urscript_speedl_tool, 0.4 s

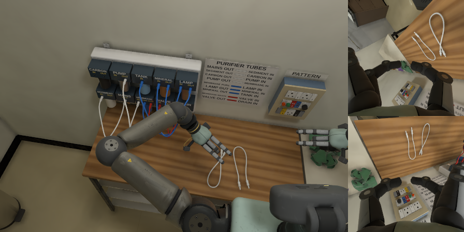R 584 929 488, -34 92 21, -91 -38 17, 18, tips 0 -18 129, 23 100 132, 0 17 130, -23 102 129. L 195 1042 526, 63 72 -31, -36 62 70, 18, tips 0 19 129, 23 -103 129, 0 -17 131, -23 -103 129. Base. Camera 1329, 1 83 56, 100 -2 0

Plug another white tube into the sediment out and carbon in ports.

speedl(in_tool([0.000, 0.000, 0.000, 0.00, 0.00, 0.00]), a=5) # right
rq_move(219) # right
set_thumb([0.000, 0.000, 0.000]) # right
set_index([0.000, 0.000, 0.000]) # right
set_middle([0.000, 0.000, 0.000]) # right
set_ring([0.000, 0.000, 0.000]) # right
speedl(in_tool([-0.035, 0.001, 0.079, 0.08, 0.29, 0.64]), a=5) # left
rq_move(218) # left
set_thumb([0.000, 0.000, 0.000]) # left
set_index([0.000, 0.000, 0.000]) # left
set_middle([0.000, 0.000, 0.000]) # left
set_ring([0.000, 0.000, 0.000]) # left
set_base([0.000, 0.000, 0.000])
